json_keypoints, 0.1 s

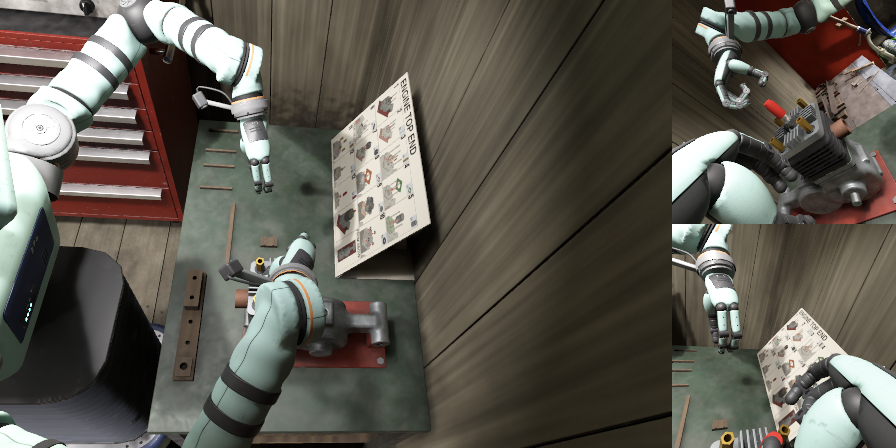R 516 3 1127, -36 32 -87, 61 79 4, 21, tips 14 16 90, 14 62 92, 5 36 62. L 473 187 1082, 8 -19 -98, -37 91 -21, 31, tips 13 -18 105, 20 -61 105, 5 -61 105. Base. Camera 512 -331 1797, 12 51 -85, 99 -2 13
{"right": {"points": [560.0, -35.4, 1232.3, 503.9, -12.7, 1126.7, 528.8, 19.5, 1128.3], "thumb": [13.6, 16.1, 90.3], "index": [13.7, 62.4, 91.6], "middle": [5.2, 36.4, 62.2]}, "left": {"points": [463.8, 210.2, 1199.7, 463.9, 209.9, 1077.0, 482.6, 163.9, 1087.7], "thumb": [12.9, -17.7, 104.8], "index": [20.1, -60.9, 105.0], "middle": [5.2, -61.2, 105.2]}, "base": [0.0, 0.0, 0.000]}

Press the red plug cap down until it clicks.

{"right": {"points": [561.0, -35.9, 1233.9, 504.8, -13.3, 1128.2, 529.8, 19.1, 1129.8], "thumb": [13.5, 16.0, 90.3], "index": [13.8, 62.3, 90.8], "middle": [5.2, 36.4, 62.4]}, "left": {"points": [464.2, 210.1, 1199.5, 464.1, 210.0, 1076.8, 483.0, 163.6, 1087.5], "thumb": [12.7, -17.8, 104.9], "index": [20.3, -60.5, 105.1], "middle": [5.2, -61.3, 105.2]}, "base": [0.0, 0.1, 0.000]}
